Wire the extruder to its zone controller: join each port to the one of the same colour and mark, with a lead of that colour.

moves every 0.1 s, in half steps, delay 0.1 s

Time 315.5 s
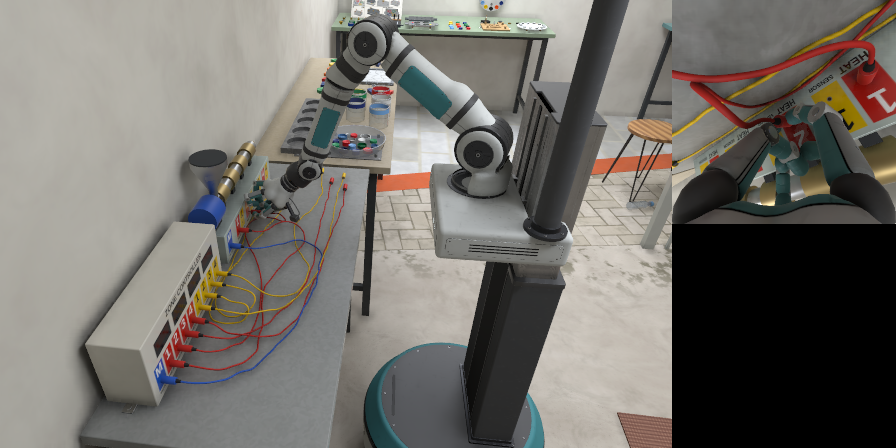C534 R437712574431571513430430513038t500528600i512500643m516522607r483521607l487499643e521576547

R492496502
R492496502
hold
hold
R490496502
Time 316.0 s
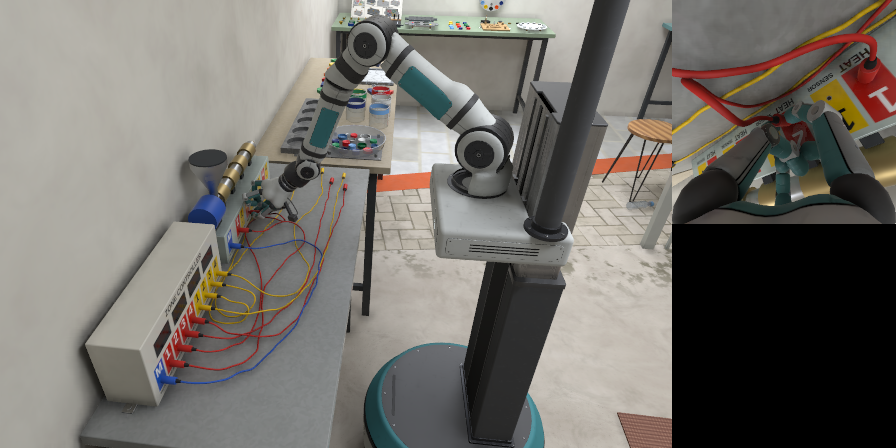C534 R436711575431572513430430514038t500528600i512497643m516522607r483521607l487497643e521576546

R486496503
R486496503
R486496503
R488496503
R488496503
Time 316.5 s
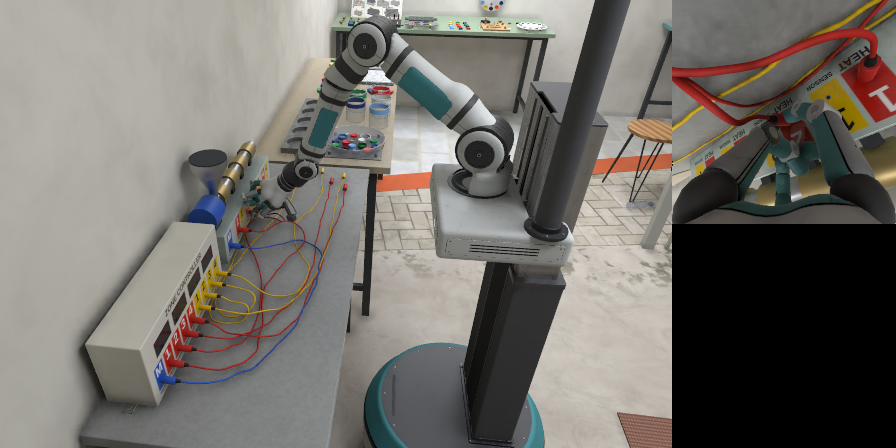C534 R435711575432572513430430513038t500528600i512495643m516521607r483521607l487496643e521576546

hold
hold
R488496503501500506500
R490496502502498508500
R491498504502496510500
R491498504501496512500
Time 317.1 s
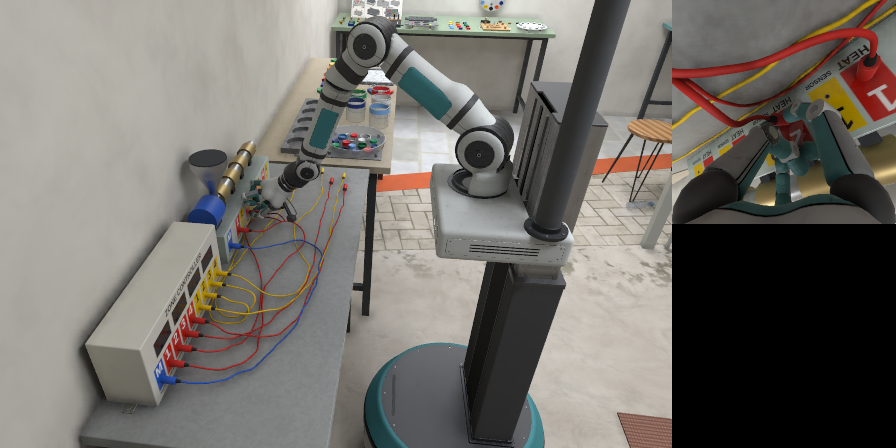C534 R435711575429569513432427512038t500528600i512495643m516521607r483521607l487495643e520577547

R490498502500498510500
R490496502502498508500
hold
R490496502
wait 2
Ri509497500l491497500
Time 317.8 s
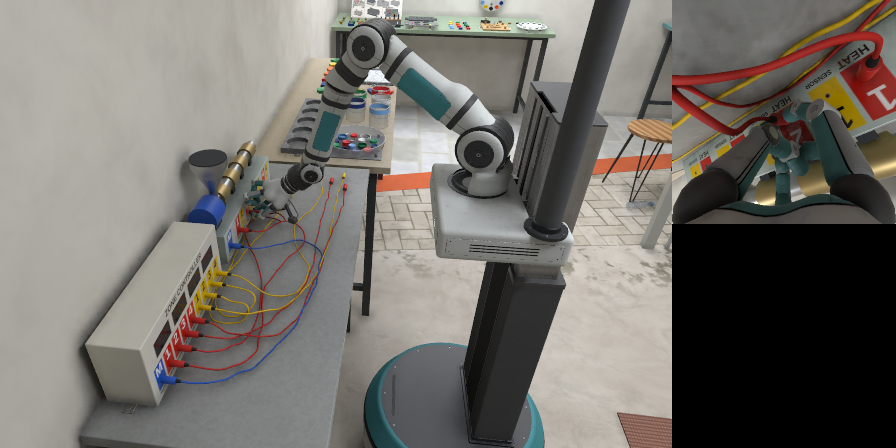C534 R435711575425565512435424511038t500528600i512495643m516521607r483521607l487495643e520578548

hold
Ri510497499l490497499
Ri510497499l490497499
Ri506498499l496499500
Ri503499500l499500500
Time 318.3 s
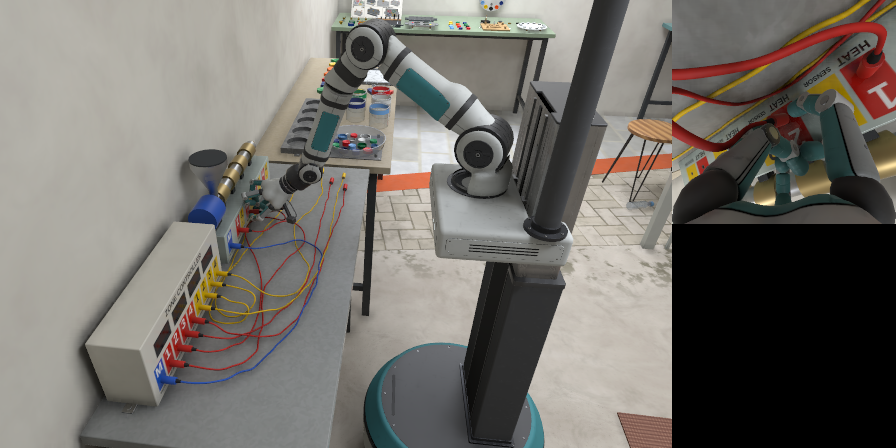C534 R434711575425565512436424510038t500528600i523490641m516521606r483521607l475491642e520578548

Ri500500501l502501501
Ri499501500
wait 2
R508498498500500498500
R516498498499498494500
R526498498498496492500i499500502l501500501
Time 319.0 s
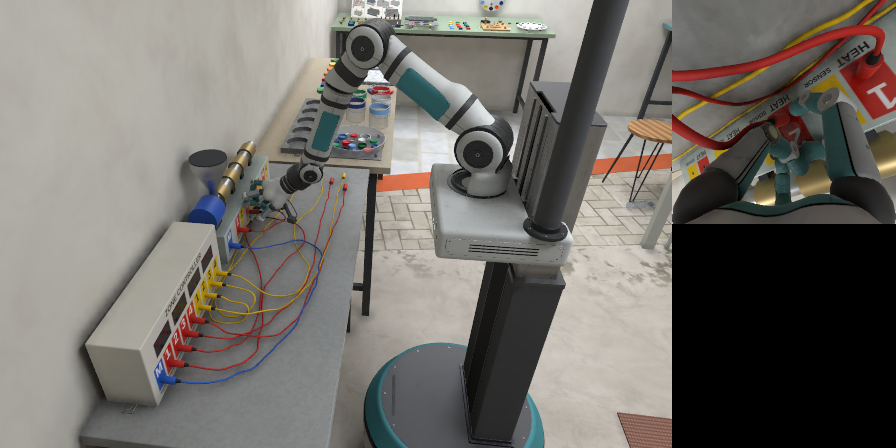C534 R435711575426566511435425510038t500528600i523491641m516521607r483521607l477492643e521577548

R531496499500496490500i498501503l501501502
R527496500500498492500i497502503l501501503
R518498500499498494500i498502503
hold
hold
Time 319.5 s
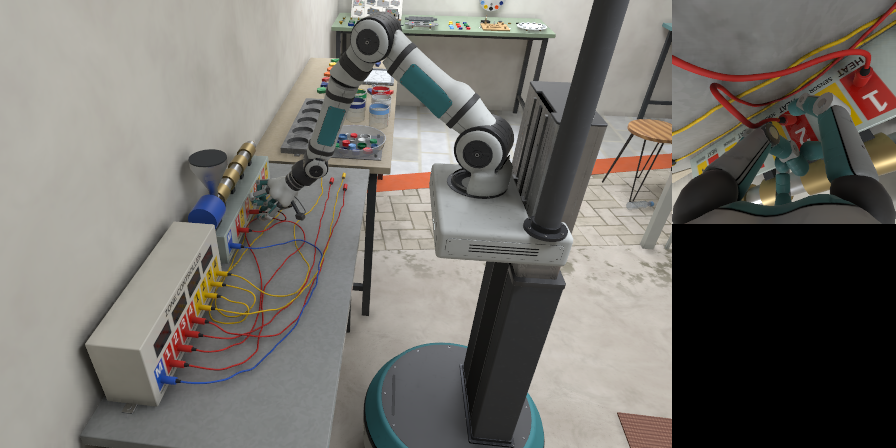C534 R441711575430570509430429509038t500528600i521493646m516521607r483521607l478493646e523574549

R502498500i500500501
hold
Ri490503500l510503500
hold
Ri490503500l510503500
Ri488504497l512504497
hold
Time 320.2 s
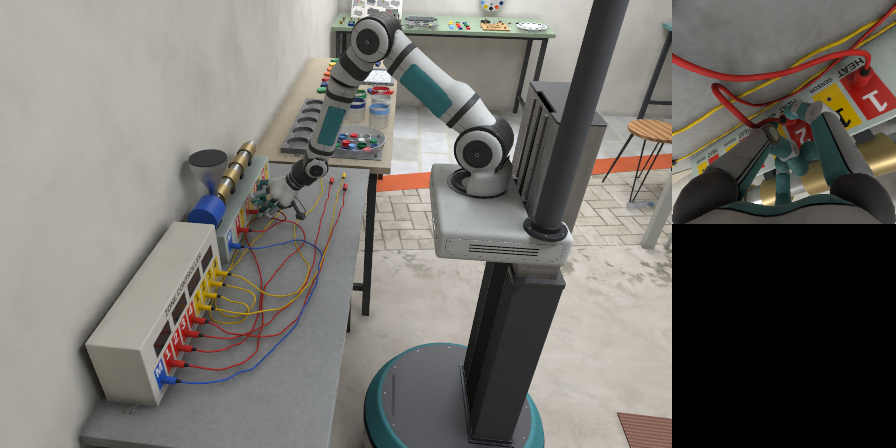C534 R441711574430571509430429509038t500528600i512496647m516521607r483521607l487496647e523574549

Ri489504495l513505495
Ri485505492l514505493
Ri484506491l514505493
Ri482506489
Ri481506487
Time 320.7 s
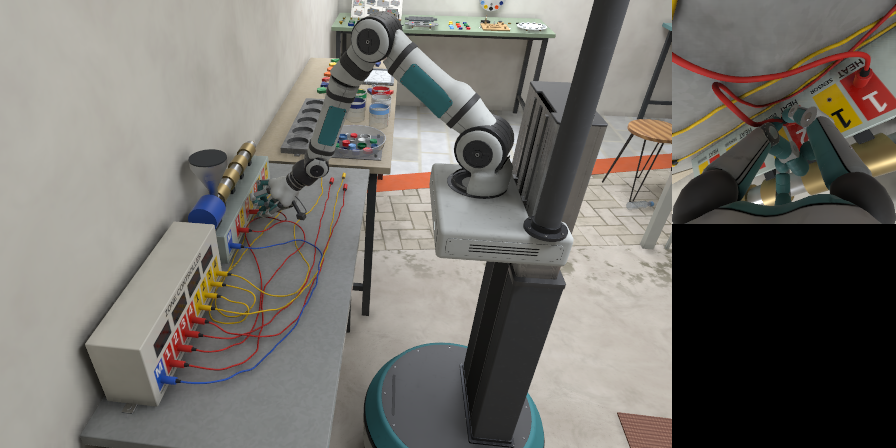C534 R441711574430571509430429509038t500528599i509498647m516521607r483521607l490499648e523574549

Ri480505486
hold
hold
R493496498
R489496497
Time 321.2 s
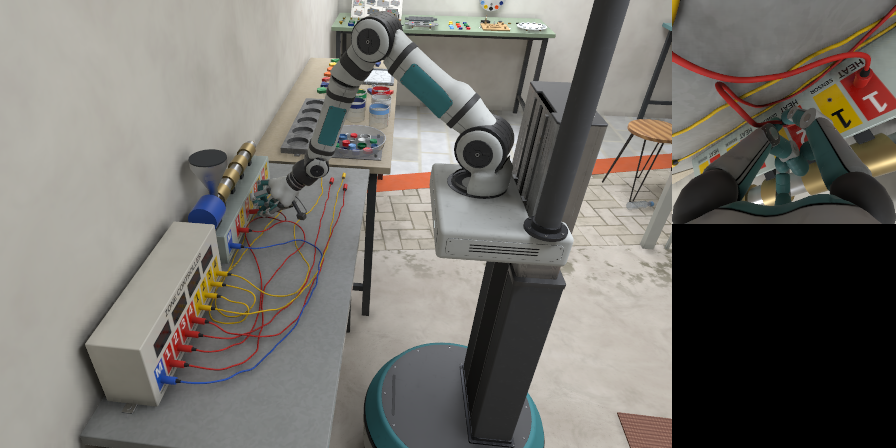C534 R441711574430571509430429509038t500528600i507498646m516521607r483521607l489499648e523574549

R481496497
R475496498i495501497
R469494501500500502500i494503495
R467494502i492507493
R470494503i487514489
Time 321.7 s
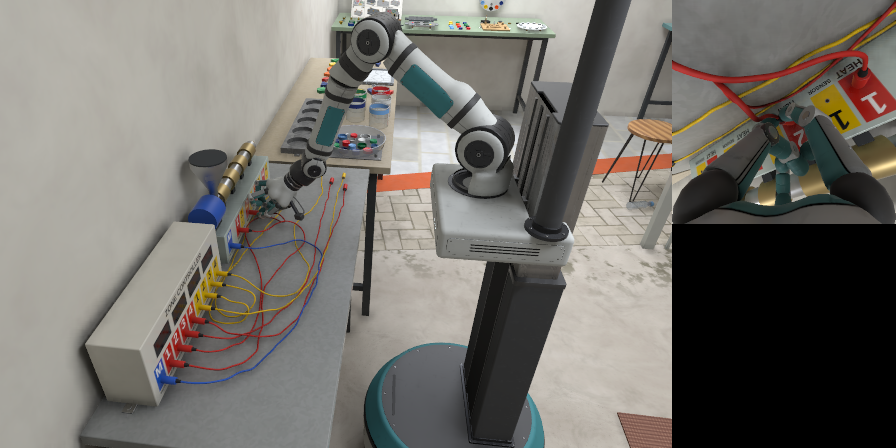C534 R439711574431571509429430509038t500528600i509493647m516521607r483521607l491492648e522575548

R474494502i484517487
Ri486520487
hold
hold
hold
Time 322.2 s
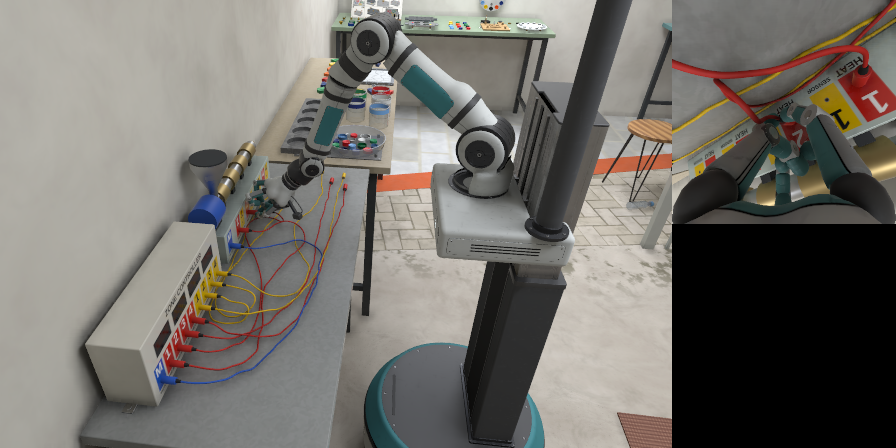C534 R439711574431572509428431510038t500528600i508495645m516521607r483521607l490493648e522575548

R480494501
R485494499
R496496499
R506494499
R508494498
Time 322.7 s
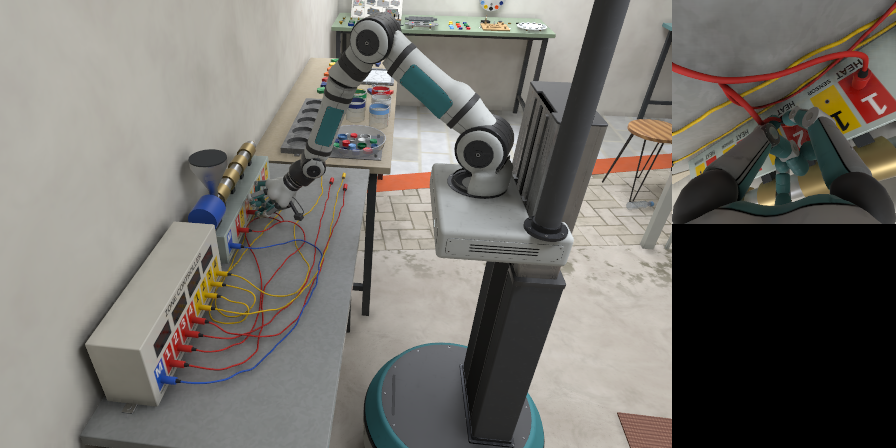C534 R440711573431571509429430509038t500528600i508504644m516521607r483521607l490498648e523574548

R506494499i494492500
R504494501i491486500
hold
Ri488487496
Ri484489492
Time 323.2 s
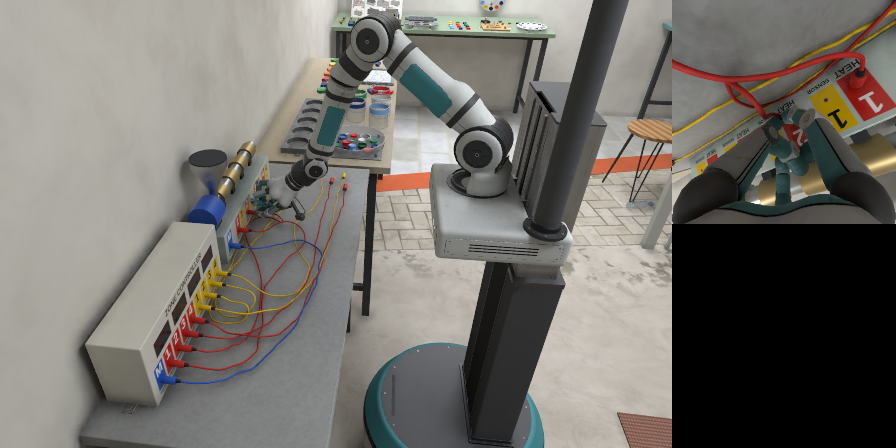C534 R441710573430571509430429509038t500528600i507496647m516521607r483521607l491499647e523574548

Ri483493489
Ri506497500l496498500
Ri510499501l490497501
Ri511500501
Ri511499501l490496500
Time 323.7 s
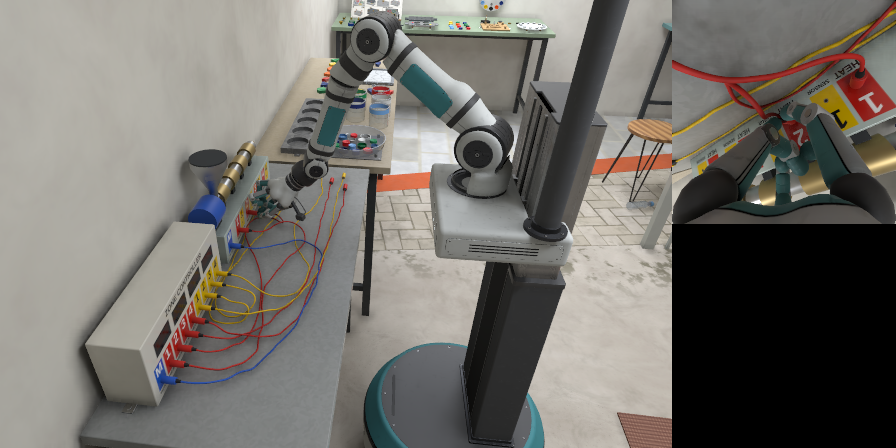C534 R441711573430571509430429509038t500528600i514494647m516521607r483521607l485497648e523574548

Ri507499500
Ri503499500l498498499
Ri501500500
Ri500501500
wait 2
R512490499
